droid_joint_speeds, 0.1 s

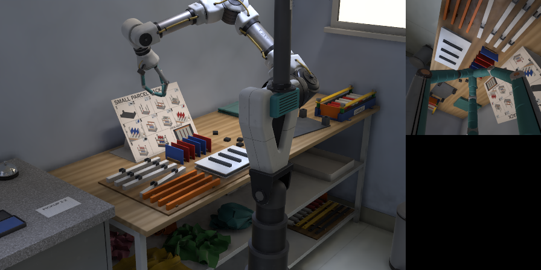R joints 133 6 -118 90 125 -98 71, 544 -52 372, -2 -43 -90, 100 -7 1, 0, tips 0 -5 194, 2 2 194, -5 1 195. Torso joints 372. Base. Camera -823 1340 945, 60 -72 -36, -77 -64 0

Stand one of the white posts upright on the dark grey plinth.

[0.00, 0.05, -0.01, 0.00, 0.04, 0.01, -0.05, 0.96, 0.000, 0.023, 0.001, -0.012, -0.008, 0.001, 0.019, -0.009, 0.002, -0.004, 0.000, 0.000, 0.00]
